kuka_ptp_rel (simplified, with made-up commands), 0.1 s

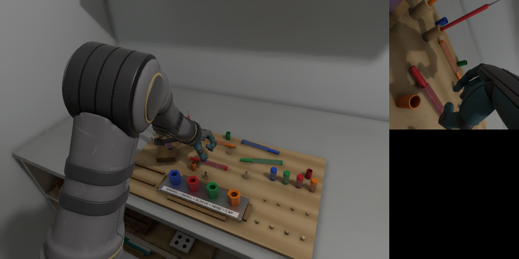R joints 15 25 32 117 -87 35 77, 514 35 850, 0 -34 -94, 100 0 0, 13, tips 14 21 90, 14 57 91, 5 36 62. Torso joints 492. Base. Camera 23 -215 1354, 69 42 -59, 46 -89 -9

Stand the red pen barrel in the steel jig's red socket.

PTP_REL {A1 -0.89, A2 1.16, A3 -0.71, A4 0.51, A5 -2.64, A6 0.15, A7 2.97}
GRIP(12.7)
